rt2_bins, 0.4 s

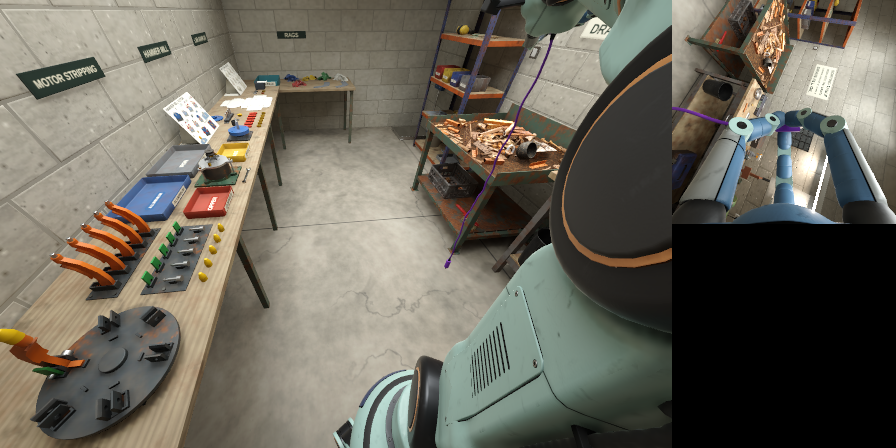R 304 -459 1547, 33 -88 -34, -21 -42 88, 8, tips 0 -5 145, 7 4 143, -19 12 146. Base. Camera 40 167 1567, 62 -38 -69, -52 -85 0

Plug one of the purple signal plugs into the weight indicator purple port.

0 128 128 128 128 128 128 255 128 128 128 128 128 128 128 128 128 128 128 128
